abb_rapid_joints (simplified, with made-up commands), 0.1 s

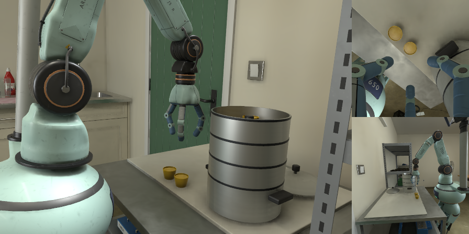R joints -1 6 132 -1 37 73, 332 3 185, -1 -1 -100, 32 -95 0, 66, tips 0 -41 146, 36 21 147, -36 21 147. Torso joints 306. Base. Camera -121 -662 394, 53 83 -19, 85 -53 3
MoveAbsJ [-0.8,6.2,132.1,-0.7,36.5,72.8], v10, fine, tool0;
g_MoveTo 66.2;
Set_thumb [0.0,-40.8,146.0];
Set_index [35.7,20.6,146.6];
Set_middle [-35.8,20.5,146.8];
Set_torso [306.4];
Set_base [0.0,0.0,0.0];

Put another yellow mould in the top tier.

MoveAbsJ [-4.8,12.2,135.4,-1.4,26.9,80.0], v400, fine, tool0;
g_MoveTo 66.3;
Set_thumb [0.0,-40.9,146.1];
Set_index [36.7,20.9,146.8];
Set_middle [-35.4,20.9,146.7];
Set_base [-0.1,0.1,0.0];
